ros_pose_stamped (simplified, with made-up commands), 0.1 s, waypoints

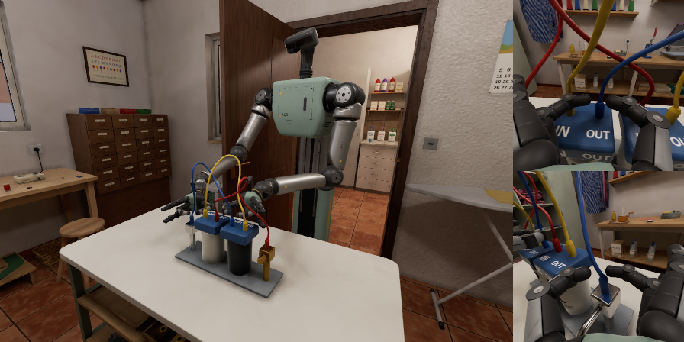R 702 -19 165, 63 78 -3, 78 -63 -5, 19, tips 0 -19 129, 23 98 133, 0 17 130, -23 97 133. L 663 156 207, 95 31 -4, 31 -95 -4, 19, tips 0 19 129, 23 -102 130, 0 -18 130, -23 -101 130. Base. Camera 1098 671 521, -70 -67 -25, -69 72 2
right_pose: {position: {x: 0.7023, y: -0.0191, z: 0.1647}, orientation: {x: -0.654, y: -0.295, z: -0.621, w: 0.316}}
right_gripper: {position: 0.0187}
right_thumb: {thumb_x: 0.0000, thumb_y: -0.0194, thumb_z: 0.1288}
right_index: {index_x: 0.0230, index_y: 0.0979, index_z: 0.1327}
right_middle: {middle_x: 0.0000, middle_y: 0.0170, middle_z: 0.1296}
right_ring: {ring_x: -0.0230, ring_y: 0.0972, ring_z: 0.1331}
left_pose: {position: {x: 0.6629, y: 0.1559, z: 0.2070}, orientation: {x: -0.713, y: -0.099, z: -0.683, w: 0.126}}
left_gripper: {position: 0.0194}
left_thumb: {thumb_x: 0.0000, thumb_y: 0.0191, thumb_z: 0.1292}
left_index: {index_x: 0.0230, index_y: -0.1016, index_z: 0.1298}
left_middle: {middle_x: 0.0000, middle_y: -0.0180, middle_z: 0.1303}
left_ring: {ring_x: -0.0230, ring_y: -0.1015, ring_z: 0.1303}
base: {forward: 0.0000, left: 0.0000, turn_left: 0.000}

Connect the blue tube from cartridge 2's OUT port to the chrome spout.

right_pose: {position: {x: 0.7030, y: -0.0203, z: 0.1633}, orientation: {x: -0.655, y: -0.295, z: -0.620, w: 0.316}}
right_gripper: {position: 0.0293}
right_thumb: {thumb_x: 0.0000, thumb_y: -0.0217, thumb_z: 0.1287}
right_index: {index_x: 0.0230, index_y: 0.1020, index_z: 0.1294}
right_middle: {middle_x: 0.0000, middle_y: 0.0237, middle_z: 0.1305}
right_ring: {ring_x: -0.0230, ring_y: 0.1023, ring_z: 0.1294}
left_pose: {position: {x: 0.6632, y: 0.1553, z: 0.2057}, orientation: {x: -0.719, y: -0.100, z: -0.676, w: 0.127}}
left_gripper: {position: 0.0221}
left_thumb: {thumb_x: 0.0000, thumb_y: 0.0199, thumb_z: 0.1297}
left_index: {index_x: 0.0230, index_y: -0.1024, index_z: 0.1294}
left_middle: {middle_x: 0.0000, middle_y: -0.0195, middle_z: 0.1303}
left_ring: {ring_x: -0.0230, ring_y: -0.1025, ring_z: 0.1297}
base: {forward: 0.0002, left: -0.0003, turn_left: -0.001}
